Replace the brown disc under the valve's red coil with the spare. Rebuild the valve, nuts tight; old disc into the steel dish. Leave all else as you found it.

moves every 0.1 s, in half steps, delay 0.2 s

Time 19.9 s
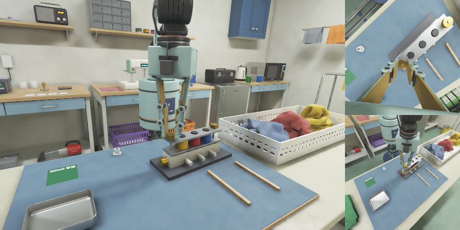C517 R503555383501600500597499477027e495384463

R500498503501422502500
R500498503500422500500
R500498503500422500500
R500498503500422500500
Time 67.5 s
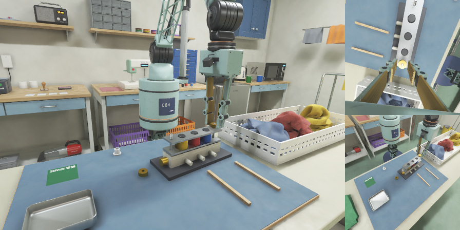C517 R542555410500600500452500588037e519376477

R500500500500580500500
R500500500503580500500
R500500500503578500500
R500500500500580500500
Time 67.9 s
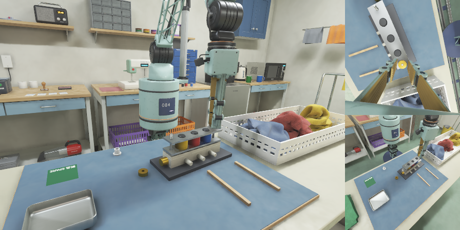C517 R542555410500600500504500600037e519376477

R501500502500580500500
R500500500500578500500
R499500498500580500500
R500498500500580500500
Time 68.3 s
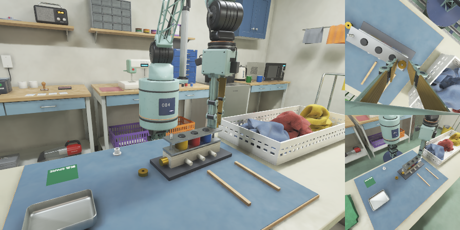C517 R542555410501600500561499579037e519376477

R500500500500580500500
R500502500501580502500
R500500500501578502500
R502500499500578500500
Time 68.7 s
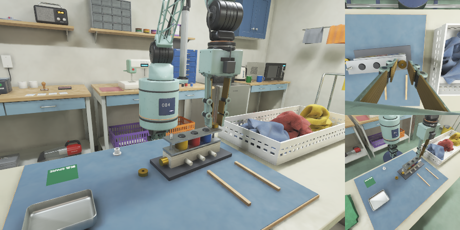C517 R542555410501600500596499529037e519376477

R500500500500580500500
R500500500500580500500
R500500500500580500500
R500500500500580500500
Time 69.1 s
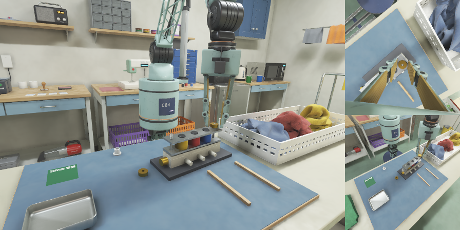C517 R542555410500600500595500469037e519376477

R500500500500580500500
R500500500500578500500
R500500500500578500500
R500500500500580500500
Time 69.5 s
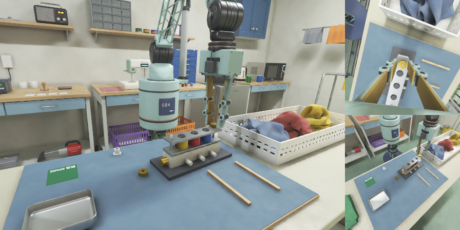C517 R542555410500600500559500419037e519376477

R500500500500580500500
R500500500500580500500
R500500500500580500500
R500500500500580500500
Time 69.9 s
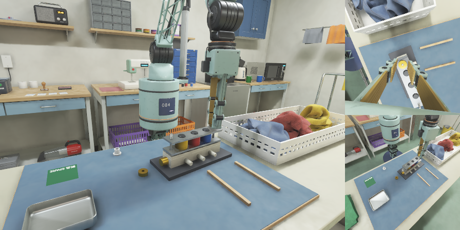C517 R542555410500600500502500400037e519376477

R500500500500576500487
R500500500500552500500
R500500500500522500500
R500500500500508500500
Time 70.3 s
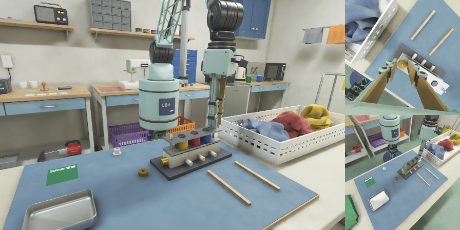C517 R542555410500600500444500417037e519376477

R500500500500502500500
R500500500500472500500
R501500502500438500500
R501500502500424500500
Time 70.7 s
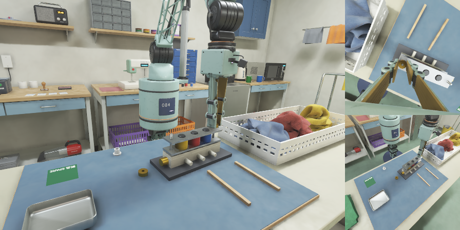C517 R542555410500600500435500424027e519376477

R501500502500422500500
R500500500500422500500
R500500500500422500500
R501500502500422500500
